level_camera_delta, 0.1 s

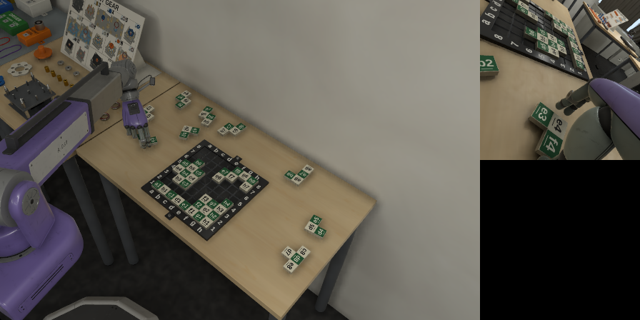R -307 1080 1073, 1 100 -2, 34 -2 -94, 69, tips 15 6 122, 24 89 123, 6 90 123, -9 31 78, -18 32 70. Base. Camera 1907, 2 74 67, 100 -2 0

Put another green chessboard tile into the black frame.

R500508500500500500501t500500500i500500500r500500500l500500500 B500500500
